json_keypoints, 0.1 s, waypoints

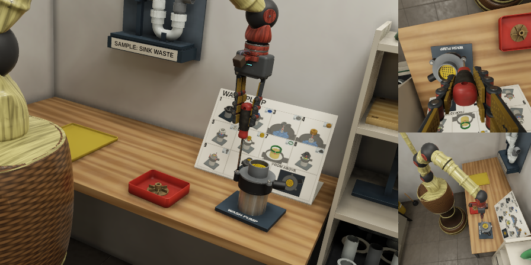R 471 -463 294, 0 0 -100, 21 98 0, 30. Base. Camera -635 -738 666, 88 32 -36, 38 -92 11
{"arm": {"points": [471.4, -462.7, 413.9, 465.9, -487.3, 293.9, 476.3, -437.9, 293.9]}, "base": [0.0, 0.0, 0.000]}

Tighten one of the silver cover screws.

{"arm": {"points": [471.7, -462.6, 411.9, 462.2, -480.9, 291.9, 480.9, -444.3, 291.9]}, "base": [0.4, -0.5, 0.000]}
